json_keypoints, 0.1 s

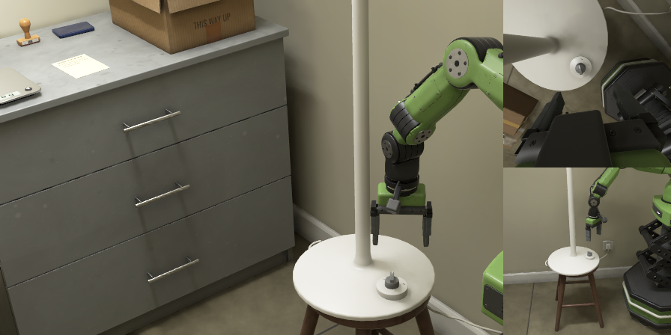R 488 2 624, 1 0 -100, -68 -74 0, 94. Camera -611 1029 1623, 75 -46 -48, -55 -83 -7
{"arm": {"points": [487.2, 2.1, 743.6, 526.6, 43.9, 623.9, 449.7, -40.0, 623.4]}}

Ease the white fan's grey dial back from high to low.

{"arm": {"points": [486.9, 2.7, 746.0, 525.8, 44.6, 626.1, 448.8, -39.2, 625.9]}}
